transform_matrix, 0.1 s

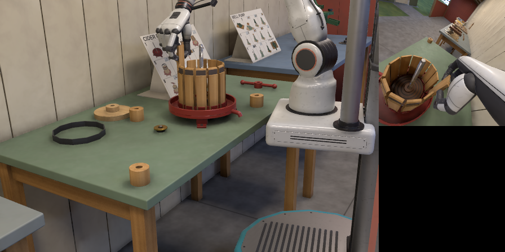R 555 -60 965, -4 6 -100, 22 97 5, 17, tips 25 40 154, 24 92 157, 9 64 89, -15 60 80, -31 59 73. Base. Camera -25 1487 1302, 31 -89 -34, -95 -32 -3
matrix: -0.974 0.224 -0.043 0.555 0.221 0.973 0.060 -0.060 0.055 0.049 -0.997 0.965; gripper: 0.017; thumb: 0.025 0.040 0.154; index: 0.024 0.092 0.157; middle: 0.009 0.064 0.089; ring: -0.015 0.060 0.080; little: -0.031 0.059 0.073
base: 0.000 0.000 0.000

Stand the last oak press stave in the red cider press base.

matrix: -0.969 0.234 -0.080 0.563 0.229 0.971 0.067 -0.062 0.093 0.046 -0.995 0.948; gripper: 0.002; thumb: 0.026 0.046 0.152; index: 0.025 0.087 0.155; middle: 0.009 0.064 0.090; ring: -0.015 0.061 0.080; little: -0.031 0.059 0.072
